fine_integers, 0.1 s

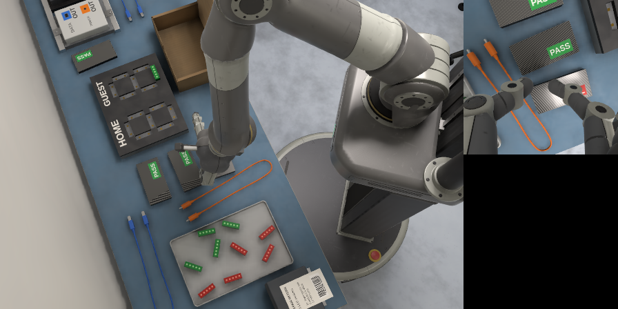R 453 148 102, 27 2 -96, 23 -97 4, 20, tips 0 -22 176, 30 124 158, 0 20 178, -30 122 160. Camera 285 505 1365, 8 -30 -95, -97 -25 0
45275,14833,10158,30775,3625,4309,1957,0,-2248,17565,3034,12405,15759,0,2040,17799,-3034,12153,15986

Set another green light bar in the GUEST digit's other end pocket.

41817,18550,9855,30707,2676,4825,2022,0,-2276,17589,3034,12448,15763,0,2112,17796,-3034,12538,15612
